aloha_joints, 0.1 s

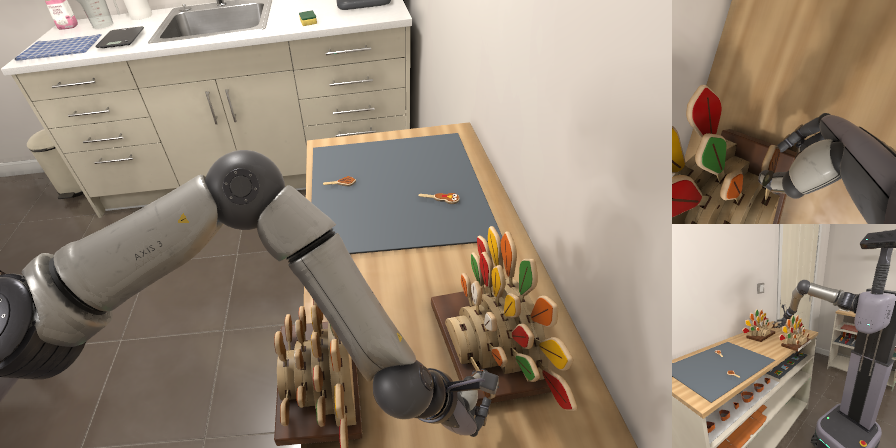R joints 116 43 -63 96 -60 46 -149, 232 -669 66, 81 -44 -38, -50 -20 -84, 19, tips 13 18 104, 13 60 105, 6 38 53, -9 35 48. Torso joints 824. Base. Camera -121 -598 712, 70 24 -67, 23 -97 -11
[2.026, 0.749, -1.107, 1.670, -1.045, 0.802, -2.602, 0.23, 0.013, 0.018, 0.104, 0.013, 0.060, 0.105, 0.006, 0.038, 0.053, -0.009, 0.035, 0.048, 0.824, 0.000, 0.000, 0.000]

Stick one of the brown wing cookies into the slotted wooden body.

[2.023, 0.749, -1.103, 1.666, -1.046, 0.797, -2.599, 0.05, 0.014, 0.029, 0.102, 0.014, 0.049, 0.103, 0.006, 0.038, 0.053, -0.009, 0.035, 0.048, 0.824, 0.000, 0.000, 0.000]
